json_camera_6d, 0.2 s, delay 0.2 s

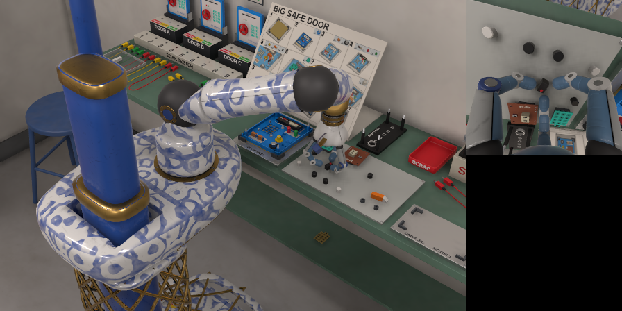R 261 27 1676, 2 79 61, -48 -53 70, 30, tips 0 -23 132, 20 11 133, -20 11 133. Base. Camera 1061, -2 -79 -61
{"arm": {"position": [0.261, 0.027, 1.676], "rotation": [-0.876, 0.308, -0.371, -0.482, -0.527, 0.700], "gripper": 0.030, "thumb": [0.000, -0.023, 0.132], "index": [0.020, 0.011, 0.133], "middle": [-0.020, 0.011, 0.133]}, "base": [0.000, 0.000, 0.000]}

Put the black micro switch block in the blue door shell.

{"arm": {"position": [0.261, 0.026, 1.676], "rotation": [-0.876, 0.309, -0.371, -0.482, -0.527, 0.700], "gripper": 0.016, "thumb": [0.000, -0.015, 0.133], "index": [0.014, 0.008, 0.133], "middle": [-0.013, 0.007, 0.133]}, "base": [0.000, 0.000, 0.000]}
